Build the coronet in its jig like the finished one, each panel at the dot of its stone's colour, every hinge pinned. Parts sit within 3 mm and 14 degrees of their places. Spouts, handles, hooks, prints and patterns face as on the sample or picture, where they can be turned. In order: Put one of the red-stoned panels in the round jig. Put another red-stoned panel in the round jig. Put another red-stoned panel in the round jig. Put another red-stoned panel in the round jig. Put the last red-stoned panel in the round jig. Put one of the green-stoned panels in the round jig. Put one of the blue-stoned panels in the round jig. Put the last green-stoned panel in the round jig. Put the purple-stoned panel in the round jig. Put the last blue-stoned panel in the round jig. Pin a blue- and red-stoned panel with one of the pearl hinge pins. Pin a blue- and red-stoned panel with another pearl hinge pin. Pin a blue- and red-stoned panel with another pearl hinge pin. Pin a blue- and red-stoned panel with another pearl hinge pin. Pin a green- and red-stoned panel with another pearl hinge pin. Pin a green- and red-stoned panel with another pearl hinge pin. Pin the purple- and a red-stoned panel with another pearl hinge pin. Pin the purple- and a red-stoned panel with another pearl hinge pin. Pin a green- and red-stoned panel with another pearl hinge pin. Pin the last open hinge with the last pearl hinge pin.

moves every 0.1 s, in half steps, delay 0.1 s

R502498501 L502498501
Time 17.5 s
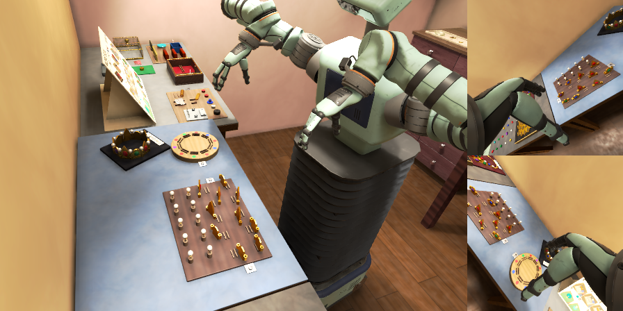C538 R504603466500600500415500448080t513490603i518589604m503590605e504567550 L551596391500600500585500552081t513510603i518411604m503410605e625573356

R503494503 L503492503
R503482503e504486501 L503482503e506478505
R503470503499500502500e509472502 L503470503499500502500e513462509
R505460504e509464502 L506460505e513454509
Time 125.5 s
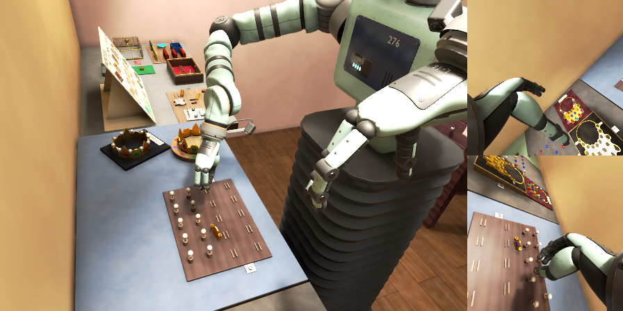C538 R493636388501600502445502417011t512527605i520551605m505551606e499577480 L532549303500600500594500535081t513510603i518411604m503410605e625524299

R531540424495564503500
R523550449497546503500
R514548475499526502500
R507538492
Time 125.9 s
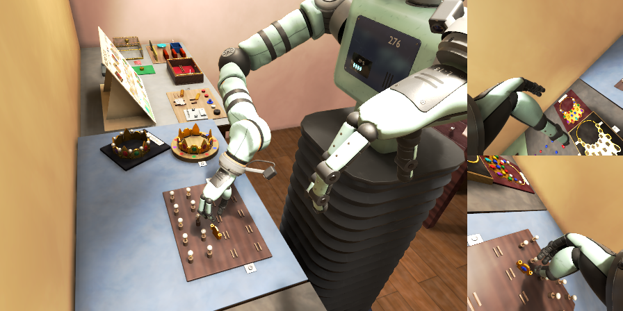C538 R497646376501600500419501441011t512527605i520551605m505551606e507589463 L532550302500600500594500535081t513510603i518411604m503410605e625524299

R503520500
R500506503499500502500
hold
hold
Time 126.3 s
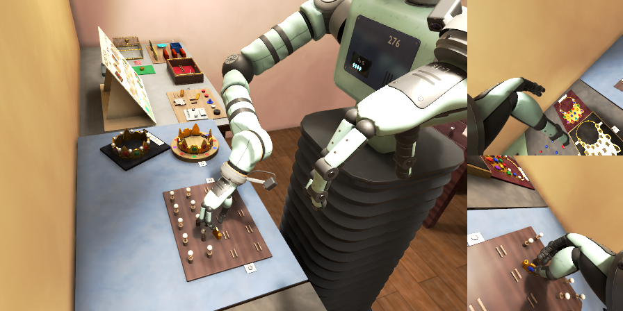C538 R497650375500600500419500442011t512527605i520551605m505551606e508591463 L532549303500600500594500535081t513510603i518411604m503410605e625524299

hold
hold
hold
hold
R502508504t500506500i500495500m500495500
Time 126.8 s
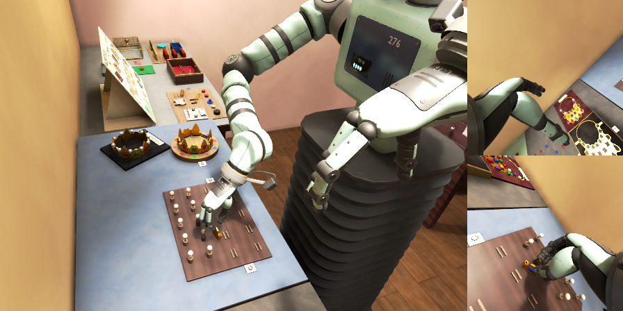C538 R497650375500600500419500442011t512527605i520551605m505551606e508591463 L532549303500600500594500535081t513510603i518411604m503410605e625524299

R502518501m500494500
R502518501t500506500i500494500m500494500e504502493
R500514503t500506500i500494500m500494500
R500508503t501505499i499497499m500498499
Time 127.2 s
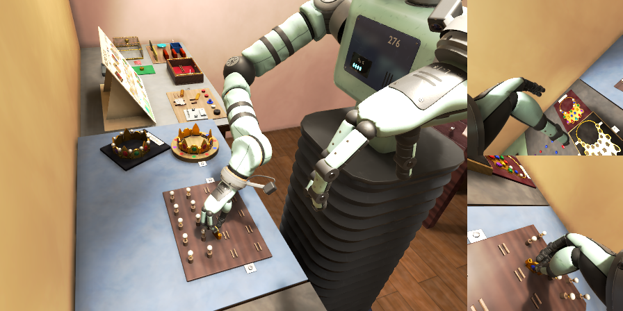C538 R498653375500600500419500442001t512532605i520546606m505546606e509592462 L532549303500600500594500535081t513510603i518411604m503410605e625524299

Rt501509496i499497498m500497497
Rt501509496i499497497
R500500503i499498498m499497498
Rt501506498i499499498m499498499
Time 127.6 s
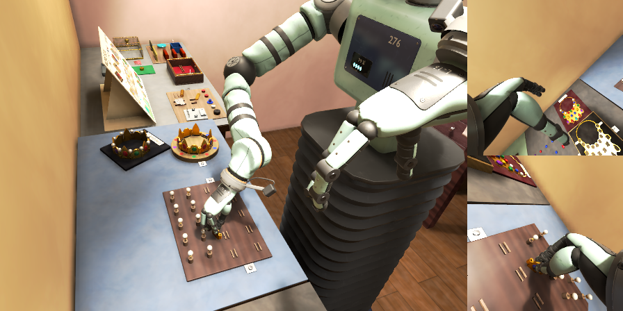C538 R497654375500600500419500442000t512533605i520545606m506546605e509592462 L532549303500600500594500535081t513510603i518411604m503410605e625524299

hold
hold
R502494501i500497499
R500480503
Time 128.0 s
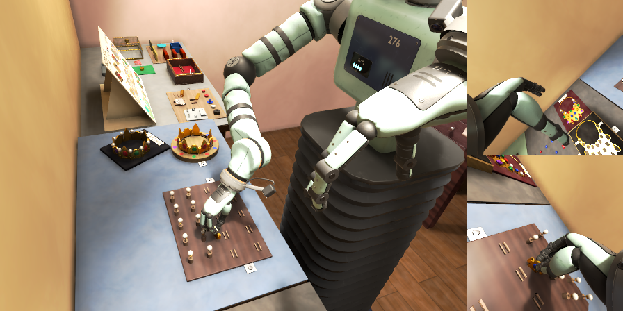C538 R497654375500600500419500442000t512533604i520546605m505546605e509592462 L532549303500600500594500535081t513510603i518411604m503410605e625524299

R500462506
R499442520500498500500
R497430540500496500500
R494436569502494501500i499496499m500497499e468466565
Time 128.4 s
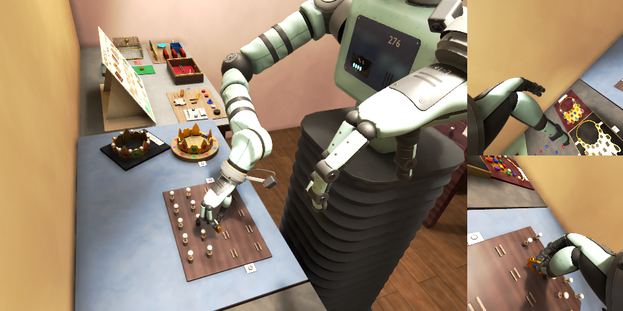C538 R497645378500600500419500441000t512533604i520546605m505546605e505588467 L532549303500600500594500535081t513510603i518411604m503410605e625524299

R490450592503492500500t501506498e471462589
R487468605501492498500t501507498m500496499e482468601
R484482610501492498500e493470610
R487492613501490498500e503470610
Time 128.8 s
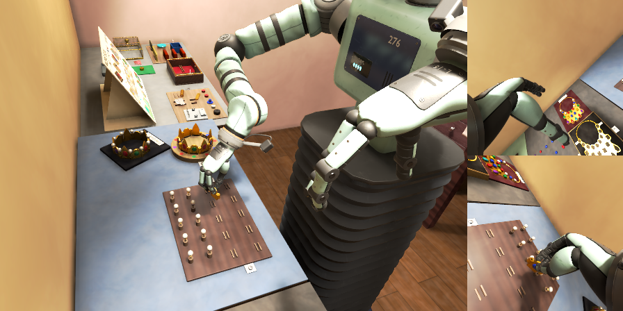C538 R495636398500600500423500437000t512533604i520546606m505546605e501581489 L532549303500600500594500535081t513510603i518411604m503410605e625524299

R487496610503488500500
R486500612504488498500
R486498612503488497500
R486498612501488498500
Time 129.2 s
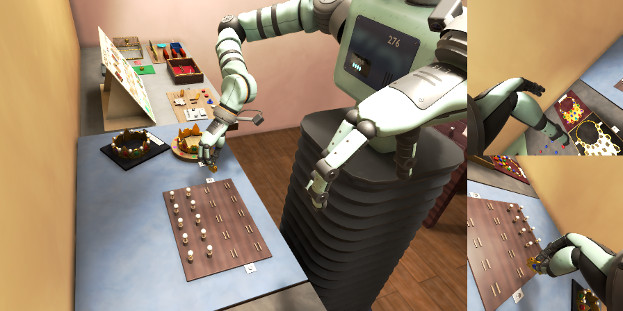C538 R491636422501600502428501430000t512533605i520546606m505546606e506572513 L532549303500600500594500535081t513510603i518411604m503410605e625524299

R486498612503488500500
R487498610503488500500e541436578
R488498609501488498500
R487500610501490498500
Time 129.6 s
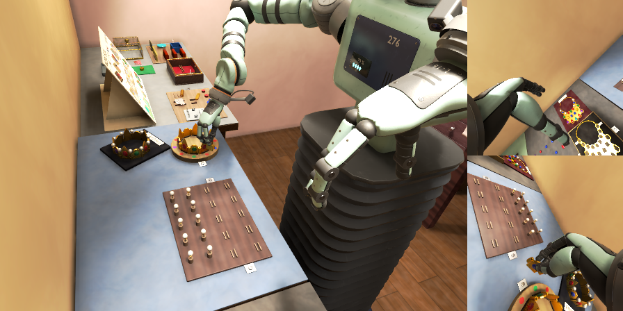C538 R488636446500600503435502424000t512533605i520546606m505546606e515559532 L532549303500600500594500535081t513510603i518411604m503410605e625524299

R486500609503492500500t502506498m500497498
R487504607503492500500i499497499m500498499
R488514603501492498500
R491528582500494500500t501505498
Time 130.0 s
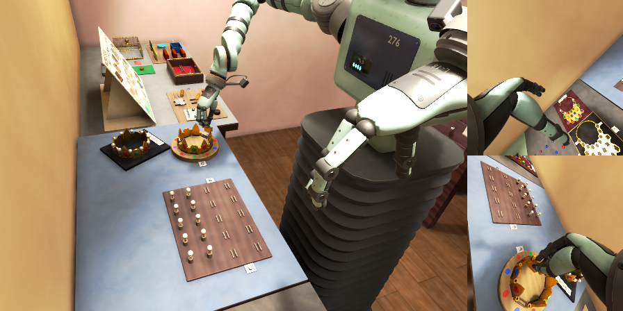C538 R485637470501600504441503420000t513533605i520546606m506546605e525547541 L532549303500600500594500535081t513510603i518411604m503410605e625524299

R492538559500496500500
R497538531t501507498i499496498m499497498
R499530510503498500500m499496498
R502516501i499497499m500497499
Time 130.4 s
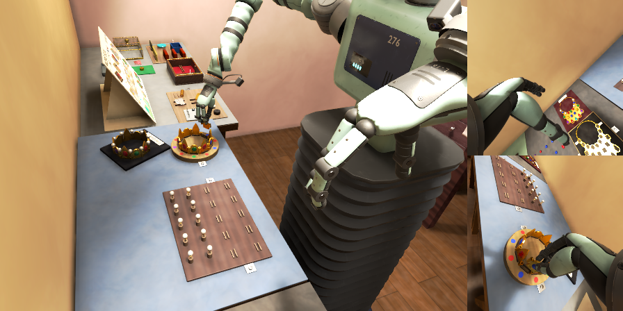C538 R484645481501600504443503418000t513533604i520546605m505546605e525549541 L532549303500600500594500535081t513510603i518411604m503410605e625524299

Rt501505498m500498499
hold
hold
Rt501505499
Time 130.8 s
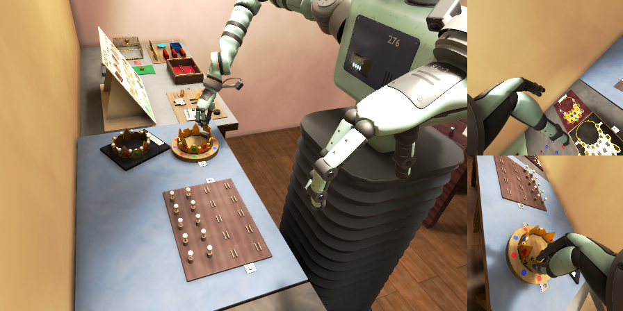C538 R484647481501600505443504418001t513533604i520546606m505546605e525550541 L532549303500600500594500535081t513510603i518411604m503410605e625524299

hold
hold
hold
hold
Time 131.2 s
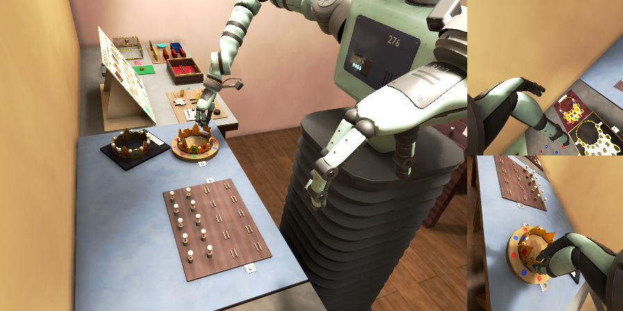C538 R484647481501600505443504418001t512533605i520546606m505546605e525550541 L532549303500600500594500535081t513510603i518411604m503410605e625524299

R504496498499500502500
hold
hold
hold
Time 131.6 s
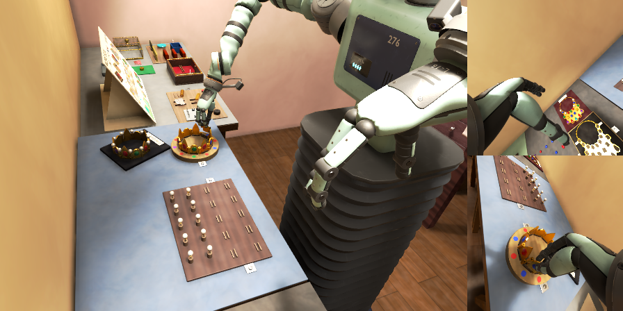C538 R484646481500600504443503418001t512533605i520546606m505546605e525550541 L532549303500600500594500535081t513510603i518411604m503410605e625524299

hold
hold
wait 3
R504500501495498506500
R506504502490494512500
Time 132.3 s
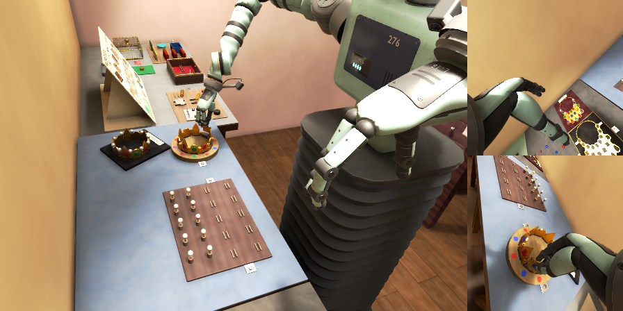C538 R484647481498600503444501417001t512533605i520546606m505546605e526551542 L532549303500600500594500535081t513510603i518411604m503410605e625524299

R504508501
R502510501497498503500
R498508496t500506498
R497504492
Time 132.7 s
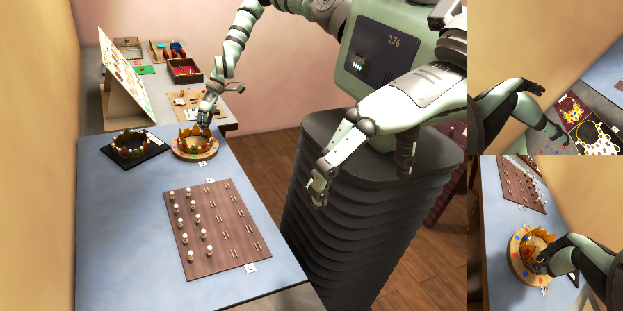C538 R484649480495600499446496416001t512533605i520546606m505546605e528554542 L532549303500600500594500535081t513510603i518411604m503410605e625524299

R498502493
R500502497
R502504501
R502506501
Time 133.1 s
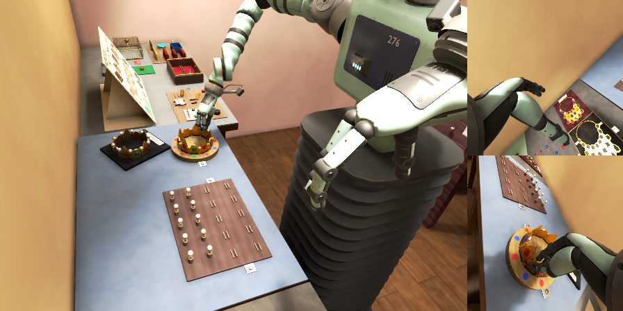C538 R483651479495600499446496416000t512533604i520546606m505546605e527556542 L532549303500600500594500535081t513510603i518411604m503410605e625524299

hold
hold
hold
hold
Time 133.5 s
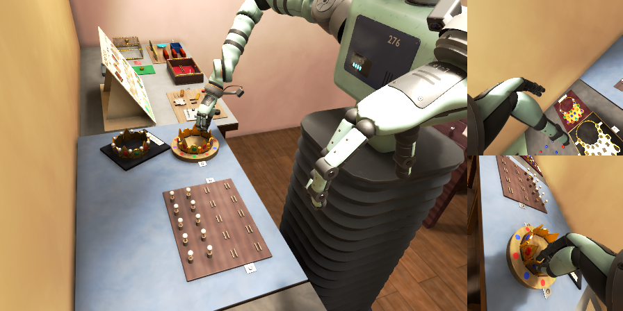C538 R483651479495600499446496416000t512533604i520546606m505546605e527557542 L532549303500600500594500535081t513510603i518411604m503410605e625524299

hold
Rt500503500i500499500m500499500
R502500501t500499500i500499500m500499500
Ri500501500m500501500
Rt500498500i500502500m500502500
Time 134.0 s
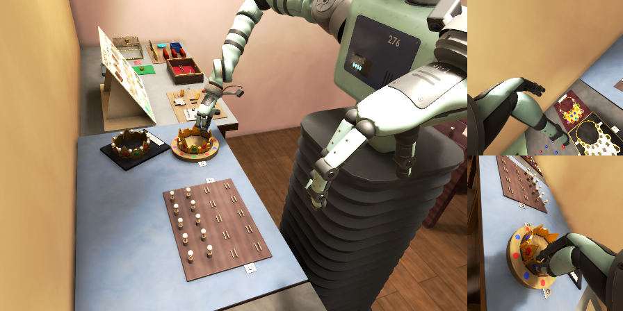C538 R483652479495600499446496416002t512532605i520546606m505546606e527557542 L532549303500600500594500535081t513510603i518411604m503410605e625524299

Rt500498500i500503500m500503500
R503496500t500497500i500503500m500503500
R503492500t501492500i500508500m500508500
R503488500t501490500i500511500m500510500
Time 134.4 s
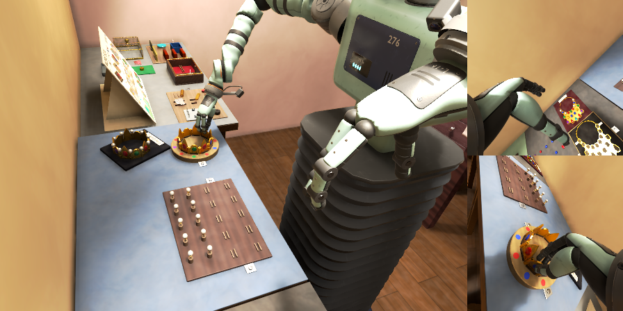C538 R483651479495600499446496416010t512528605i520551606m505551605e527557542 L532549303500600500594500535081t513510603i518411604m503410605e625524299

R503478497
R499468489i500505500
R491466461500494500500
R485470432500486500500
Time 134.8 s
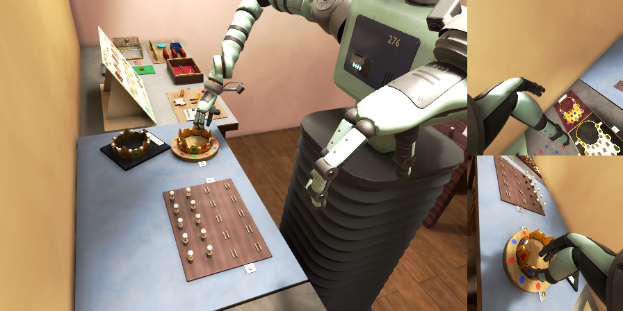C538 R482646475495600499447496415026t513520605i520559606m505559605e525553541 L532549303500600500594500535081t513510603i518411604m503410605e625524299

R482478411501480498500
R478484400500476497500
R476490395500474497500e423486415
R479494395500472497500e421478398
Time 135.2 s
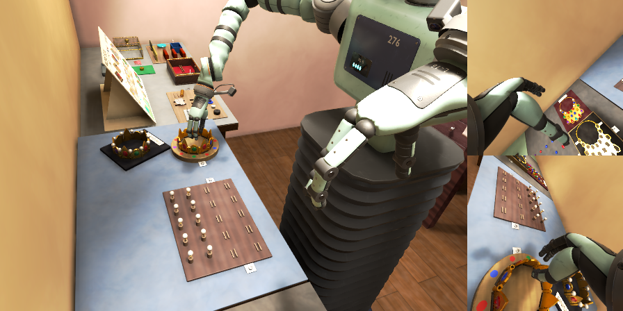C538 R477643454497600498463497407026t513520605i520559606m505559605e510552526 L532549303500600500594500535081t513510603i518411604m503410605e625524299

R478494397501470498500e436492400
R475494397503470500500
R478496397501470498500
R481500397500472497500
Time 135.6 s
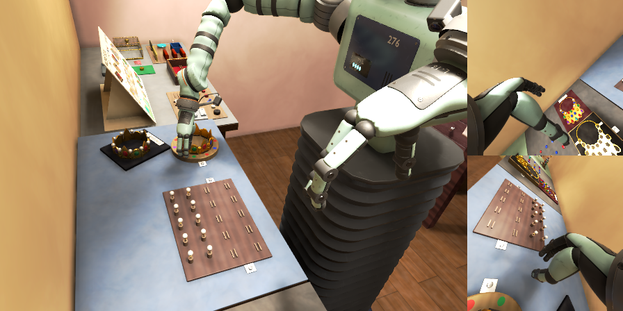C538 R472643431499600500485500401026t513520605i520559606m505559605e499556507 L532549303500600500594500535081t513510603i518411604m503410605e625524299

R479506398498474499500
R480514404500476500500
R482522419500482500500
R487530439500488500500
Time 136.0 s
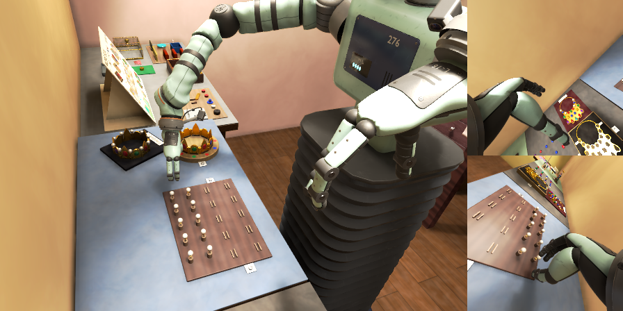C538 R467646409500600500504500400026t513520605i520559606m505559606e497569488 L532549303500600500594500535081t513510603i518411604m503410605e625524299

R495532466
R498528490
R499516502
hold
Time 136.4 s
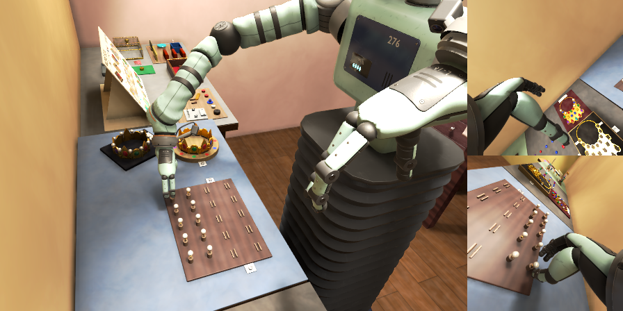C538 R466653404500600500506500400026t513520605i520559606m505559606e498575481 L532549303500600500594500535081t513510603i518411604m503410605e625524299

hold
hold
hold
hold
hold
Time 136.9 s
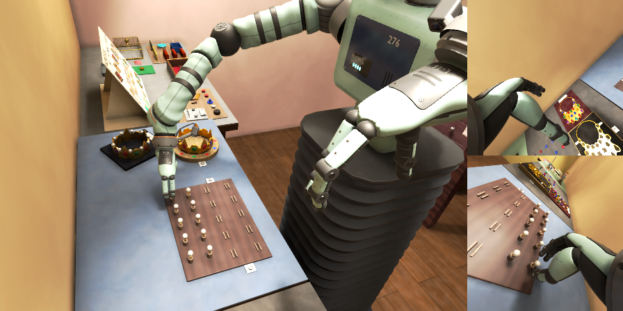C538 R466653404500600500506500400026t513520605i520559606m505559606e498575481 L532549303500600500594500535081t513510603i518411604m503410605e625524299

R502496504
hold
R502498504
hold
hold
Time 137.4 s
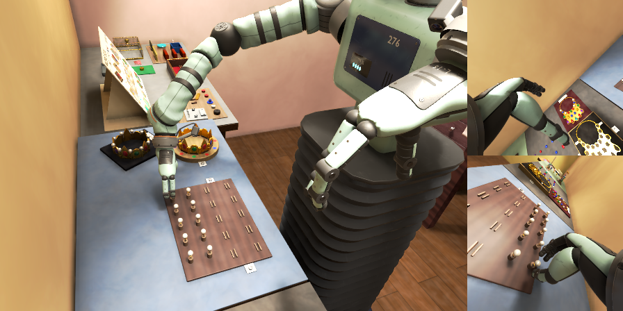C538 R466653405500600500506500400026t513520605i520559606m505559606e498576481 L532549303500600500594500535081t513510603i518411604m503410605e625524299

hold
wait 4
R504508501t500505500i500496500m500497500e501502490
R504516501t500507500i500493500m500494500
R503512500t500507500
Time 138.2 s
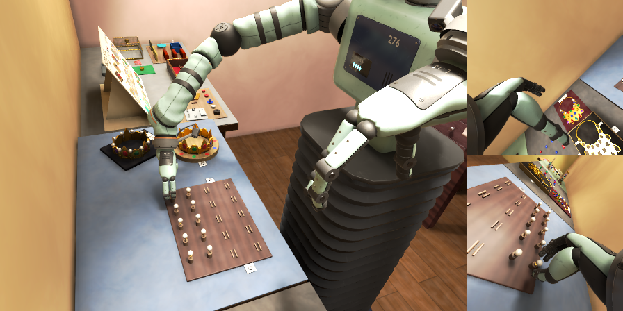C538 R466655405500600500506500400020t513523605i520556606m505556606e499576480 L532549303500600500594500535081t513510603i518411604m503410605e625523299

R502508501t500506500i500493500m500494500
Rt500506500i500493500m500494500
Rm500494500
Rt500503499i500497499m500498499
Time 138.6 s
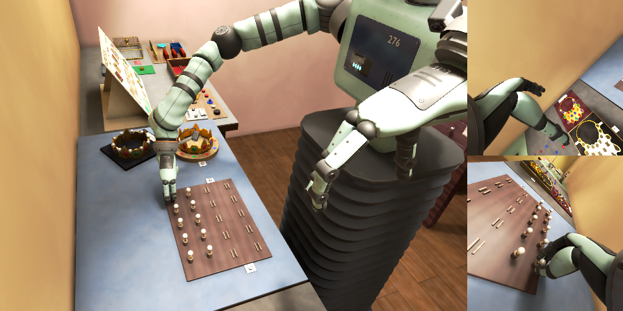C538 R466656404500600500506500400005t513530605i520548606m505549606e499577480 L532549303500600500594500535081t513510603i518411604m503410605e625523299

Rm500498499
Rt500501500m500499500
Ri500499500m500501500
Rt500501500m500501500
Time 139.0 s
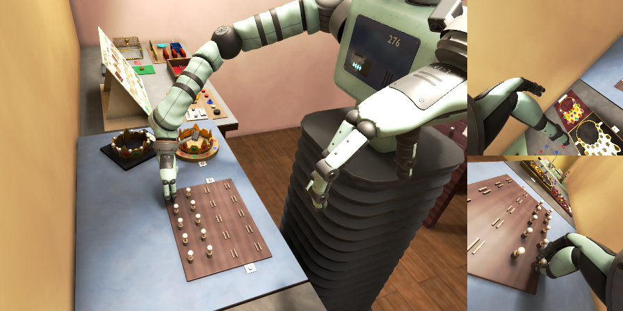C538 R466656404500600500506500400003t513531605i520547605m505548605e499577480 L532549303500600500594500535081t513510603i518411604m503410605e625523299

Rt500502499i500498500m500499500
hold
R503494503
R503478503
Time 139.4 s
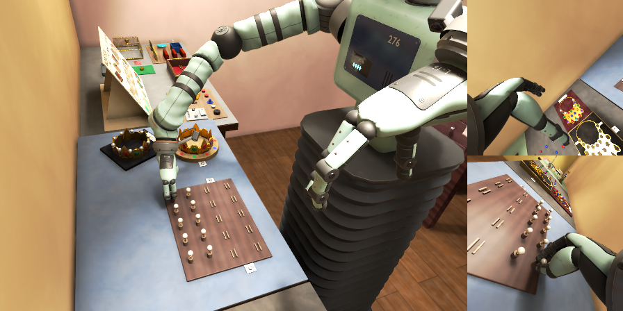C538 R466656405500600500506500400002t513532604i520546606m505547605e499577480 L532549303500600500594500535081t513510603i518411604m503410605e625523299

R502460504500496500500
R505444522500484500500
R509434545500468500500
R514446570498444499500
